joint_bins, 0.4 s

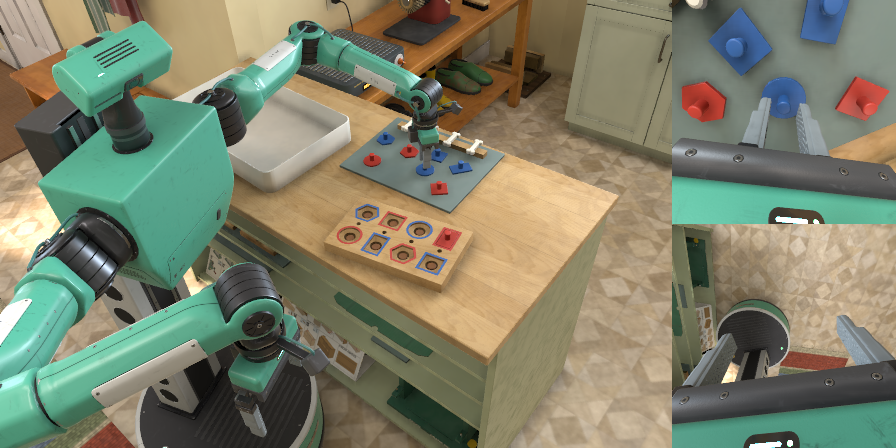R joints 125 60 -106 107 -70 98 -134, 523 -335 1133, 0 0 -100, 0 -100 0, 110. L joints 93 87 -106 99 -92 77 -136, 469 590 867, 0 0 -100, 52 -85 0, 29. Torso joints 601. Base. Camera 850 -691 1882, -35 65 -68, 92 39 -10

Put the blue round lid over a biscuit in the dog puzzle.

128 128 128 128 128 128 128 255 123 127 126 127 127 121 128 66 128 128 128 128
